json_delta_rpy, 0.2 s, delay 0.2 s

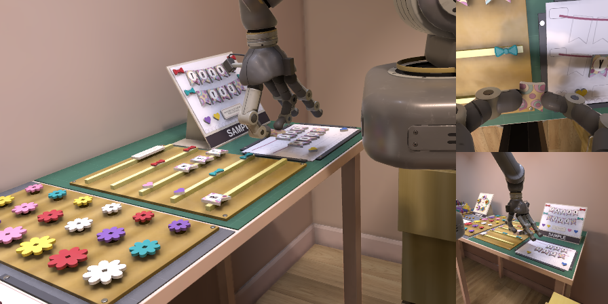R 351 -227 61, -3 -6 -100, -45 -89 6, 21, tips 0 -23 158, 30 118 163, 0 21 160, -30 121 160. Camera 151 700 321, 29 -91 -30, -96 -28 -9

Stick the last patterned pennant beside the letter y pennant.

{"arm": {"position": {"x": -4.8, "y": -27.5, "z": -19.8}, "rotation": {"roll": -0.6, "pitch": 0.4, "yaw": -0.4}, "grip": 0.11, "ring": {"ring_x": 0.0, "ring_y": 1.0, "ring_z": -0.9}}}
